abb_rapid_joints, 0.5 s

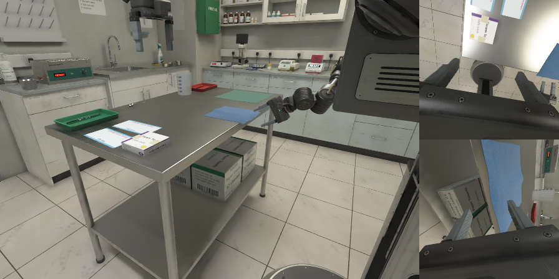R joints 21 64 -86 129 56 -49 -50, 445 -349 867, 85 0 -53, 53 0 85, 70. L joints 124 -2 -129 59 -74 49 146, 623 110 1180, 0 0 -100, 0 -100 0, 110. Torso joints 775. Camera 111 616 1191, 49 -77 -40, -84 -54 0
T_ROB_R: MoveAbsJ [21.4,63.6,-86.1,129.0,55.9,-49.0,-50.4], vmax, fine, tool0;
T_ROB_R: g_MoveTo 69.6;
T_ROB_L: MoveAbsJ [124.3,-1.9,-129.4,59.3,-74.4,49.4,145.8], vmax, fine, tool0;
T_ROB_L: g_MoveTo 110.0;
Set_torso [774.8];

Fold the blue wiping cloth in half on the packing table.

T_ROB_R: MoveAbsJ [28.4,63.3,-84.9,123.7,42.2,-51.1,-38.0], vmax, fine, tool0;
T_ROB_R: g_MoveTo 29.6;
T_ROB_L: MoveAbsJ [124.3,-1.8,-129.2,59.6,-74.4,49.2,145.9], vmax, fine, tool0;
